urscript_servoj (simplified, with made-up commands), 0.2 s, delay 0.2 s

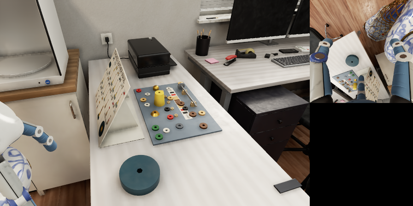R joints -12 -26 -60 119 -23 75 -129, 182 -271 349, 0 0 -100, 0 100 0, 142, tips 0 -82 147, 71 41 147, -71 41 147. Torso joints 577. Base. Camera 193 -529 607, 62 54 -57, 65 -76 -1
servoj([-0.2131, -0.4451, -1.0414, 2.0809, -0.3931, 1.3169, -2.2495])
rq_move(0)
set_thumb([0.000, -0.082, 0.147])
set_index([0.071, 0.041, 0.147])
set_middle([-0.071, 0.041, 0.147])
set_torso([0.577])
set_base([0.000, 0.000, 0.0000])

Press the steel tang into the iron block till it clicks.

servoj([-0.2148, -0.4430, -1.0431, 2.0801, -0.3927, 1.3163, -2.2498])
set_base([0.087, 0.076, -0.1785])
